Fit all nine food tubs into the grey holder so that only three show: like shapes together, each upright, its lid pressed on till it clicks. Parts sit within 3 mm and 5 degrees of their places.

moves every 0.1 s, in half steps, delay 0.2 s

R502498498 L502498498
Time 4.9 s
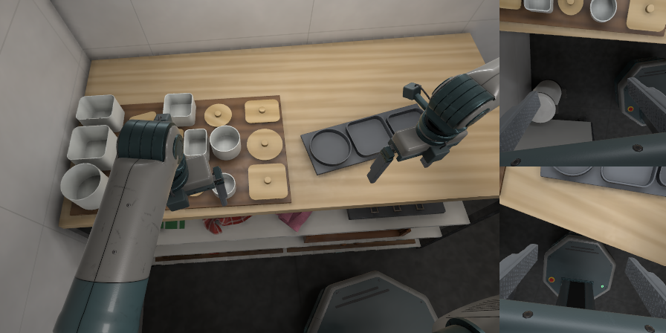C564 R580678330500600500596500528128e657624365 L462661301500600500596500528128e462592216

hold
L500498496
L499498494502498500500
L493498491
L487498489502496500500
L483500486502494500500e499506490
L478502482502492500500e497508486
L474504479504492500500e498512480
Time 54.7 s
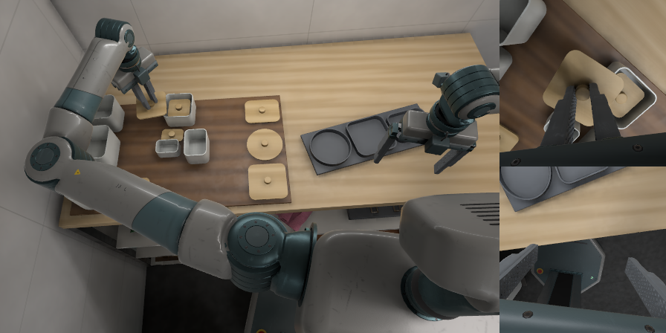C564 R586678334500600500598500478128e670624337 L418704404500600500566500575020e400644322

L543516512500514500500
L522512504
L510506499
hold
hold
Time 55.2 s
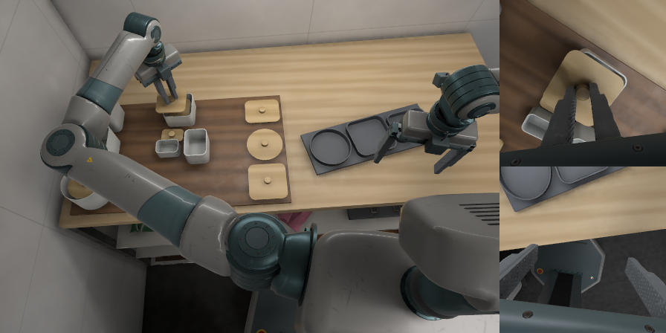C564 R586678334500600500598500478128e670623337 L429706408500600500574500567020e403645327

hold
L510498501
L518500504
L520506504
L516510502
L508512499
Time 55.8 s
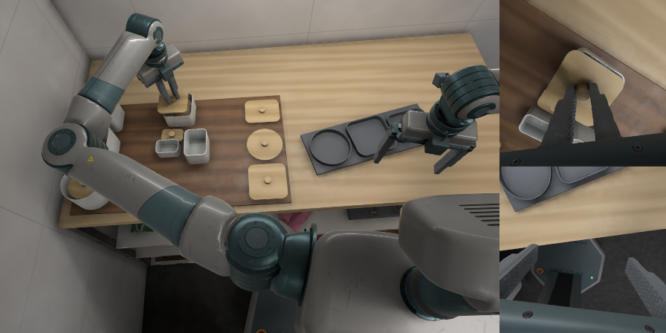C564 R586678334500600500598500478128e670623337 L430707409500600500574500567020e403645328

L504512496
L502512496
L502514498
L502516498
L502518498
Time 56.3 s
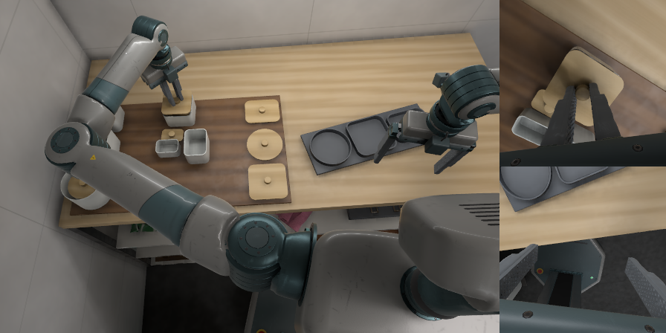C564 R586678334500600500598500478128e670623337 L432710409500600500574500567020e403646328

L500520498
L500522498
L500526498
L500532498
L502532498
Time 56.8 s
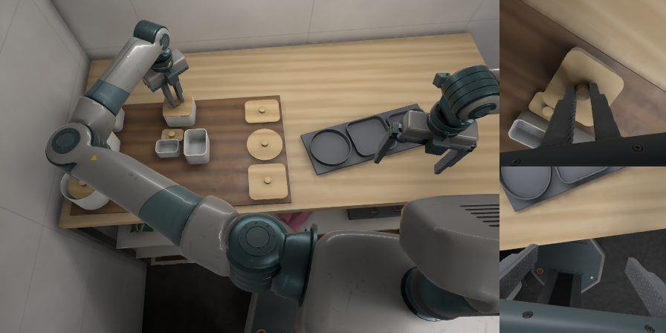C564 R586678333500600500598500478128e670623337 L432713409500600500574500567020e403647328

hold
hold
hold
L500516498
L500504498
L500494498
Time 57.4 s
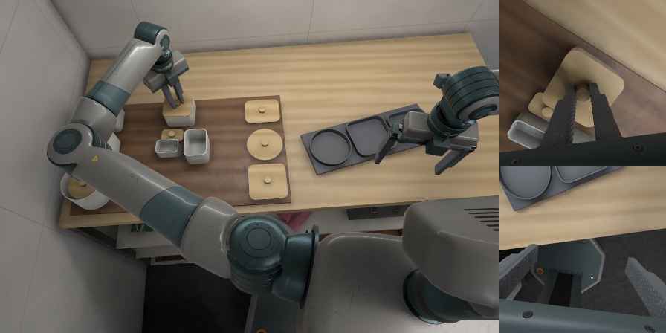C564 R586678333500600500598500478128e670624337 L432713409500600500574500567021e404647329

L500482496
L497462494
L491438489
L470420475
L447410464
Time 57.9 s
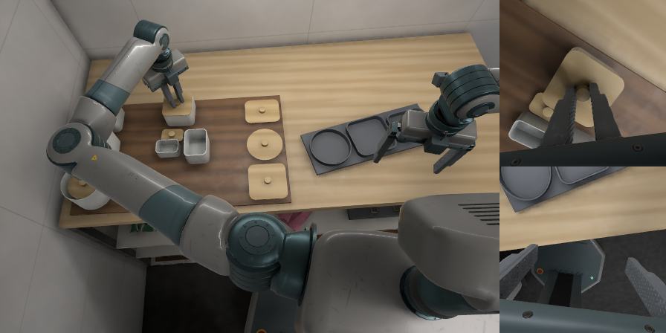C564 R586678334500600500598500478128e670623337 L431711409500600500574500567020e403646328

L423414450
L406424440500498500500
L396434435
L391444430500498500500
L389452430
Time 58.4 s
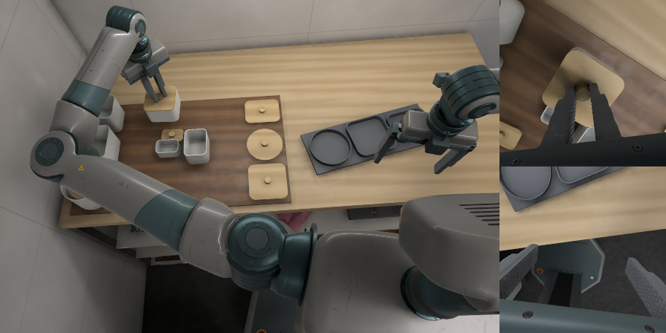C564 R586678334500600500598500478128e670623337 L418695401500600500574500567020e398642317

L387460428500498500500
L385466428
L383470426
L381478423500498502500
L383484426
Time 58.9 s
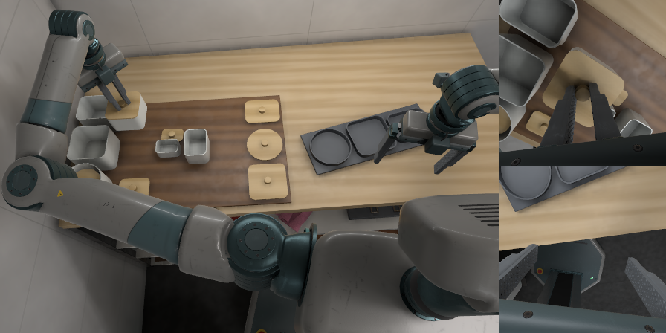C564 R586678334500600500598500478128e670624337 L395686387501600500573499568020e392638302

L392492433500498502500
L407498442e492500465
L434506457e495506475
L459512472e497506486
L482510484
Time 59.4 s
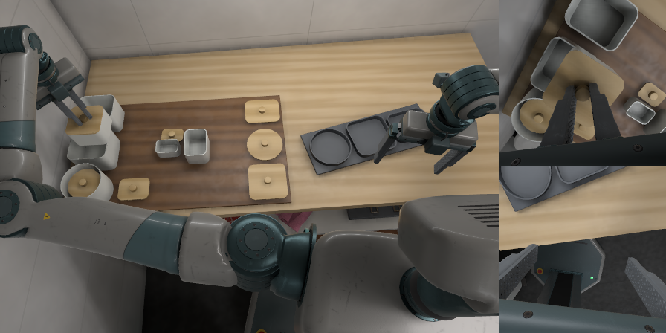C564 R586678334500600500598500478128e670624337 L372685374500600500573500569020e390637292

L493504491
hold
hold
L500506496500498500504
L500520496
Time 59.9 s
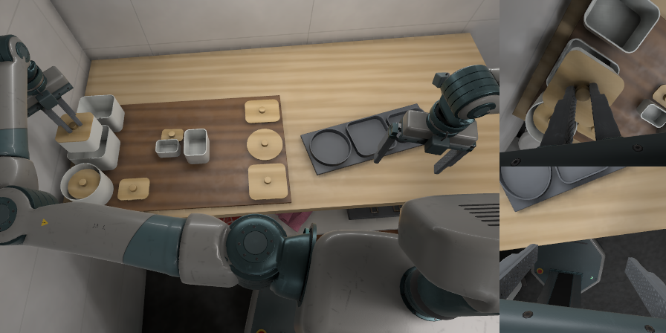C564 R586678334500600500598500478128e670624337 L368687371500600500573500569020e390638291

L500544496
L502566496
L502586496
L502596498
L502588498
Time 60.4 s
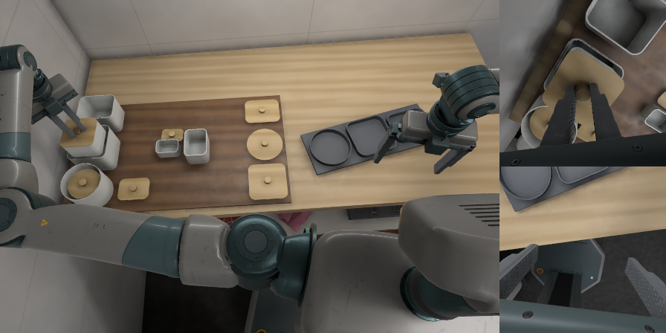C564 R586678334500600500598500478128e670623337 L368697371500600500572500569021e390638289

L502570498
L502546496
L502526496
hold
hold
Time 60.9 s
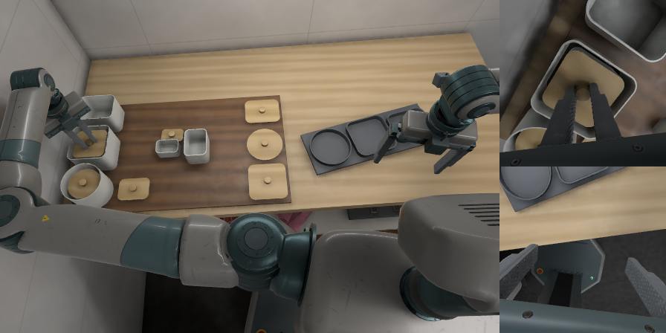C564 R586678334500600500598500478128e670623337 L368711371500600500572500569021e390638289

hold
L502496498
hold
hold
L502496498500500500510
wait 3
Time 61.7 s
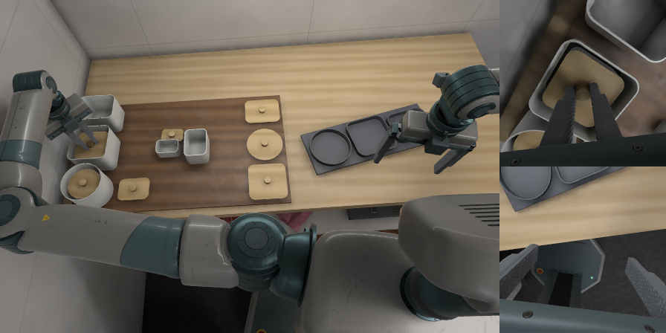C564 R586678334500600500598500478128e670623337 L368712371500600500572500569031e390638289

L500492498
L500484496
L502466496
L502444496
L510436499500504500500
L524440504500508500500
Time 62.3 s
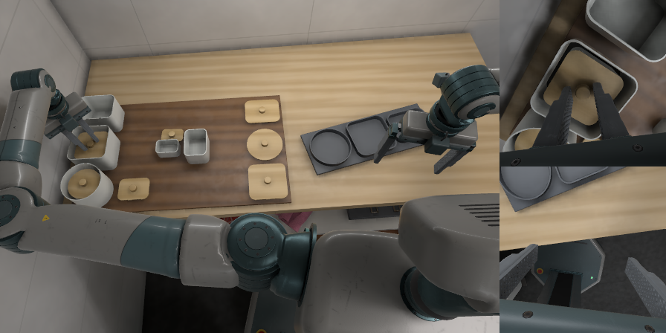C564 R586678334500600500598500478128e670623337 L368709371500600500572500569031e390638289

L549456511500518500500
L576470520500526500500
L602486527500532500500
L619498532500536500500
L629512533500536500508
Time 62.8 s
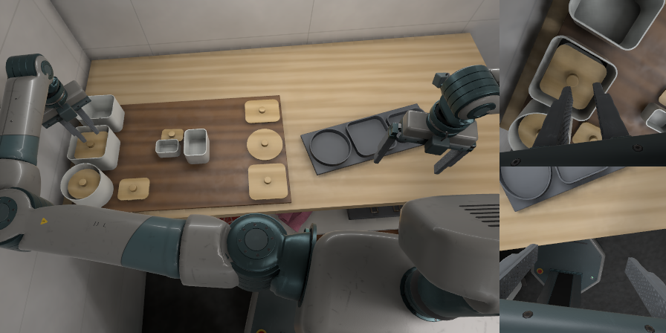C564 R586678334500600500598500478128e670623337 L376700374500600500579500562031e390637290

L631522534500536500500
L629530533500534498500
L627538533500534498500
L623548533500534498500
L620560530500534498500
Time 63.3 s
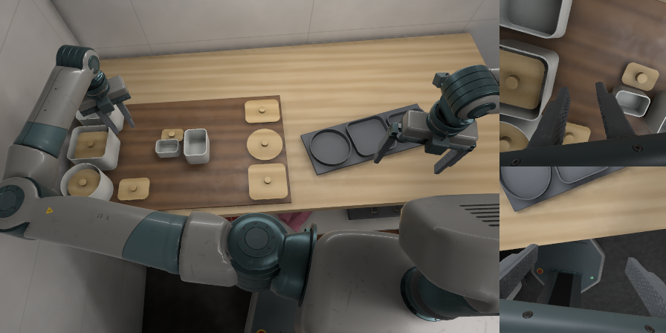C564 R586678334500600500598500478128e670623337 L402703381499600500591501540039e391638297

L606568527500532498500
L584574521500528498500
L559568514502520498500
L534554505
L516534500
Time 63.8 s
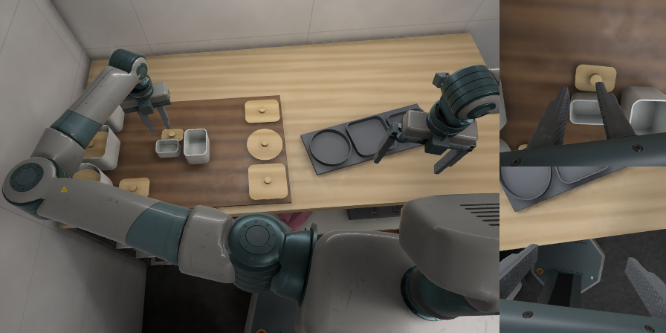C564 R586678334500600500598500478128e670623337 L423717387500600499598500519039e394642308

L506516499500502500500
hold
L502500498
hold
hold
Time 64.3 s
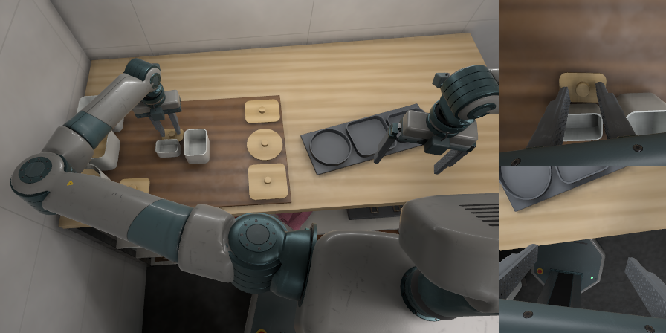C564 R586678334500600500598500478128e670623337 L426723388500600500599500516039e395643309

L500504498
L500512498
L500516498
L500516498
L500510498
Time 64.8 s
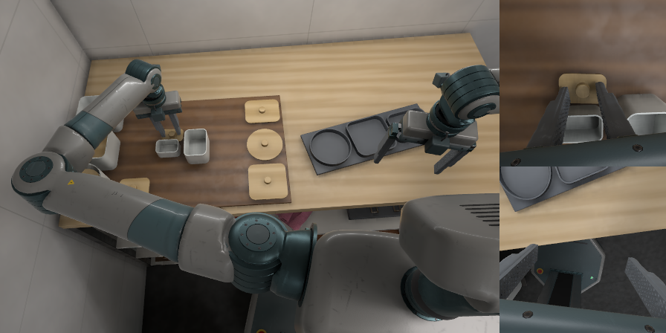C564 R586678334500600500598500478128e670623337 L426725388500600500599500516039e395643310

hold
hold
L502498498500500500461
hold
hold
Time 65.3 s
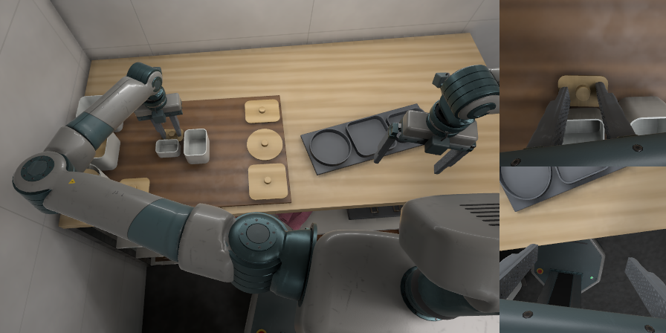C564 R586678334500600500598500478128e670623337 L426726388500600500599500516037e395644310

hold
L500496498
L500488496
L500476496
L502454498
L502438496
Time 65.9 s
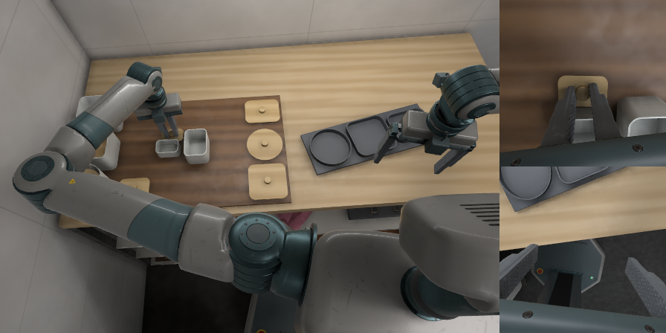C564 R586678334500600500598500478128e670623337 L426725388500600500599500516020e395643309

L501434488500498500500
L501440474500496500500
L501454456500494500500
L498470441500492500500
L500486444500492500500
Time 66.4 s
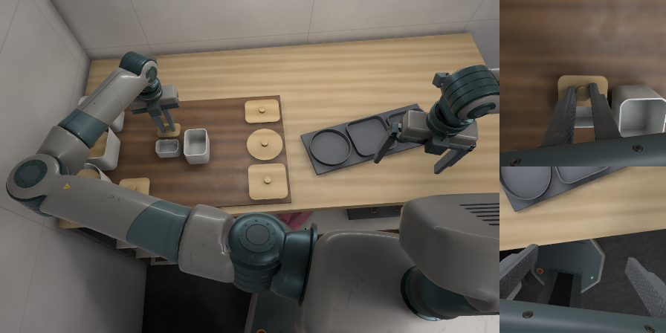C564 R586678334500600500598500478128e670623337 L426714385500600500598500517020e393641306

L501498456
L501502474500496500500e494502483
hold
hold
hold
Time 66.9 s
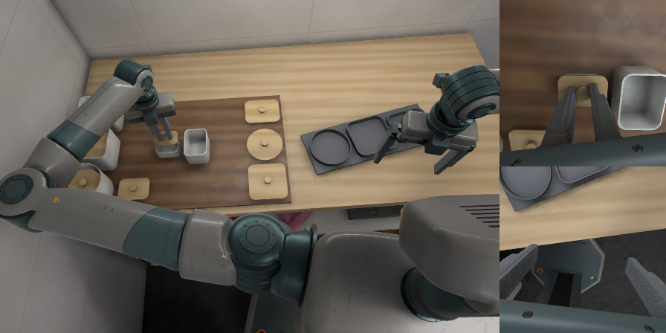C564 R586678334500600500598500478128e670624337 L425713377500600500598500521020e391639299

hold
L499498488
L498500480
L498506480
L498510484
L499514490
